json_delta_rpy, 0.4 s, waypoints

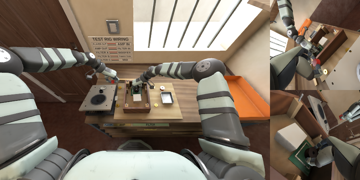R 535 -9 59, 1 1 -100, 0 100 1, 20, tips 13 16 105, 12 61 105, 6 37 57, -9 34 51. L 520 149 164, 0 1 -100, -1 100 1, 9, tips 14 -23 91, 15 -53 92, 6 -37 55, -8 -35 49. Base. Head 0 55. Camera 129 1 636, 57 0 -82, 0 -100 0

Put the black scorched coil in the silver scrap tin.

{"right": {"position": {"x": -3.6, "y": -12.4, "z": 60.4}, "rotation": {"roll": 0.0, "pitch": 0.0, "yaw": -3.0}, "grip": 0.07, "thumb": {"thumb_x": 1.0, "thumb_y": 16.3, "thumb_z": -3.1}, "index": {"index_x": 2.2, "index_y": -16.8, "index_z": -4.0}, "middle": {"middle_x": 0.0, "middle_y": 0.0, "middle_z": -2.9}, "ring": {"ring_x": 0.0, "ring_y": 0.0, "ring_z": -2.6}}, "left": {"position": {"x": -0.2, "y": 0.3, "z": 0.1}, "rotation": {"roll": 0.1, "pitch": 0.0, "yaw": 0.0}, "grip": 0.00, "thumb": {"thumb_x": -0.1, "thumb_y": -2.2, "thumb_z": -1.1}, "index": {"index_x": 1.0, "index_y": 6.1, "index_z": -2.8}, "middle": {"middle_x": 0.0, "middle_y": 0.1, "middle_z": -0.8}, "ring": {"ring_x": 0.0, "ring_y": 0.0, "ring_z": 0.1}}}
